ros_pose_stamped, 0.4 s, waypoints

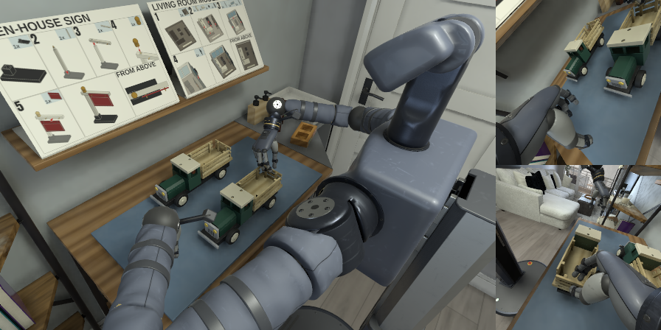R 443 -161 137, -39 4 -92, 3 100 3, 16, tips 15 31 125, 23 63 126, 7 62 125, -10 40 66, -21 39 59. L 428 288 155, 0 0 -100, -86 52 -1, 47, tips 15 -4 124, 15 -89 126, 6 -44 74, -10 -40 66, -22 -39 59. Base. Camera -21 541 820, 49 -60 -63, -75 -66 5
right_pose: {position: {x: 0.4426, y: -0.1606, z: 0.1373}, orientation: {x: -0.010, y: -0.980, z: -0.019, w: 0.197}}
right_gripper: {position: 0.0162}
right_thumb: {thumb_x: 0.0151, thumb_y: 0.0313, thumb_z: 0.1247}
right_index: {index_x: 0.0231, index_y: 0.0626, index_z: 0.1258}
right_middle: {middle_x: 0.0067, middle_y: 0.0623, middle_z: 0.1251}
right_ring: {ring_x: -0.0100, ring_y: 0.0402, ring_z: 0.0661}
right_little: {little_x: -0.0211, little_y: 0.0387, little_z: 0.0593}
left_pose: {position: {x: 0.4281, y: 0.2885, z: 0.1555}, orientation: {x: -0.492, y: 0.870, z: -0.003, w: 0.001}}
left_gripper: {position: 0.0470}
left_thumb: {thumb_x: 0.0150, thumb_y: -0.0042, thumb_z: 0.1244}
left_index: {index_x: 0.0152, index_y: -0.0888, index_z: 0.1257}
left_middle: {middle_x: 0.0061, middle_y: -0.0436, middle_z: 0.0741}
left_ring: {ring_x: -0.0097, ring_y: -0.0405, ring_z: 0.0657}
left_little: {little_x: -0.0216, little_y: -0.0388, little_z: 0.0595}
base: {forward: 0.0000, left: 0.0000, turn_left: 0.000}

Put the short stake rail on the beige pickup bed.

right_pose: {position: {x: 0.4480, y: -0.1816, z: 0.1668}, orientation: {x: -0.075, y: -0.982, z: -0.027, w: 0.174}}
right_gripper: {position: 0.0166}
right_thumb: {thumb_x: 0.0152, thumb_y: 0.0311, thumb_z: 0.1247}
right_middle: {middle_x: 0.0066, middle_y: 0.0623, middle_z: 0.1250}
right_ring: {ring_x: -0.0101, ring_y: 0.0403, ring_z: 0.0663}
right_little: {little_x: -0.0208, little_y: 0.0388, little_z: 0.0593}
left_pose: {position: {x: 0.4212, y: 0.3422, z: 0.1637}, orientation: {x: -0.567, y: 0.824, z: -0.004, w: 0.001}}
left_gripper: {position: 0.0469}
left_thumb: {thumb_x: 0.0153, thumb_y: -0.0044, thumb_z: 0.1244}
left_middle: {middle_x: 0.0061, middle_y: -0.0436, middle_z: 0.0738}
left_ring: {ring_x: -0.0097, ring_y: -0.0404, ring_z: 0.0658}
left_little: {little_x: -0.0213, little_y: -0.0388, little_z: 0.0590}
base: {forward: 0.0001, left: 0.0000, turn_left: 0.000}
